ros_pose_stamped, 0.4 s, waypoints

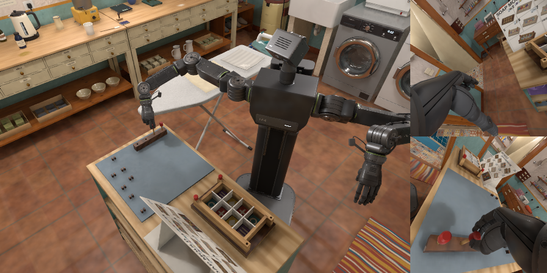R 218 -630 943, 0 -1 -100, 83 56 -1, 14, tips 13 26 104, 20 52 105, 5 52 105, -8 36 48, -18 35 43. L 418 342 1118, 0 0 -100, -100 0 0, 81, tips 13 10 103, 18 -89 104, 3 -90 105, -11 -90 102, -24 -88 86. Base. Camera 1139 77 1936, -66 -29 -70, -38 93 -2
right_pose: {position: {x: 0.2176, y: -0.6304, z: 0.9425}, orientation: {x: -0.468, y: -0.884, z: 0.005, w: 0.000}}
right_gripper: {position: 0.0137}
right_thumb: {thumb_x: 0.0128, thumb_y: 0.0257, thumb_z: 0.1042}
right_index: {index_x: 0.0203, index_y: 0.0519, index_z: 0.1054}
right_middle: {middle_x: 0.0051, middle_y: 0.0520, middle_z: 0.1053}
right_ring: {ring_x: -0.0084, ring_y: 0.0357, ring_z: 0.0476}
right_little: {little_x: -0.0181, little_y: 0.0347, little_z: 0.0431}
left_pose: {position: {x: 0.4178, y: 0.3416, z: 1.1178}, orientation: {x: -0.708, y: 0.707, z: 0.001, w: 0.000}}
left_gripper: {position: 0.0806}
left_thumb: {thumb_x: 0.0127, thumb_y: 0.0103, thumb_z: 0.1033}
left_index: {index_x: 0.0177, index_y: -0.0890, index_z: 0.1043}
left_middle: {middle_x: 0.0033, middle_y: -0.0895, middle_z: 0.1052}
left_ring: {ring_x: -0.0105, ring_y: -0.0901, ring_z: 0.1021}
left_little: {little_x: -0.0236, little_y: -0.0879, little_z: 0.0857}
base: {forward: 0.0000, left: 0.0000, turn_left: 0.000}

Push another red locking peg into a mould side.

right_pose: {position: {x: 0.2183, y: -0.6293, z: 0.9750}, orientation: {x: -0.468, y: -0.884, z: 0.004, w: 0.000}}
right_gripper: {position: 0.0000}
right_thumb: {thumb_x: 0.0129, thumb_y: 0.0337, thumb_z: 0.1021}
right_index: {index_x: 0.0197, index_y: 0.0485, index_z: 0.1045}
right_middle: {middle_x: 0.0047, middle_y: 0.0472, middle_z: 0.1035}
right_ring: {ring_x: -0.0086, ring_y: 0.0361, ring_z: 0.0471}
right_little: {little_x: -0.0179, little_y: 0.0348, little_z: 0.0430}
left_pose: {position: {x: 0.4178, y: 0.3414, z: 1.1178}, orientation: {x: -0.708, y: 0.707, z: 0.001, w: 0.000}}
base: {forward: 0.0000, left: 0.0000, turn_left: -0.001}
